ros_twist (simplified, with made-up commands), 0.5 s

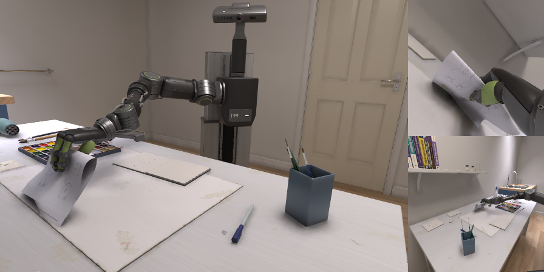R 581 -588 86, 38 -42 -82, 55 -61 57, 0, tips 16 43 112, 25 57 111, 6 58 114, -11 53 112, -28 54 98. Camera 1197 -370 317, -95 18 -25, 18 98 2

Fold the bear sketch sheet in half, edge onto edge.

twist: {linear: {x: -0.034, y: 0.043, z: -0.067}, angular: {x: 0.00, y: 0.00, z: 0.00}}
gripper: {position: 0.000}
thumb: {thumb_x: 0.000, thumb_y: 0.000, thumb_z: 0.000}
index: {index_x: 0.000, index_y: 0.000, index_z: 0.000}
middle: {middle_x: 0.000, middle_y: 0.000, middle_z: 0.000}
ring: {ring_x: 0.000, ring_y: 0.000, ring_z: 0.000}
little: {little_x: 0.000, little_y: 0.000, little_z: 0.000}
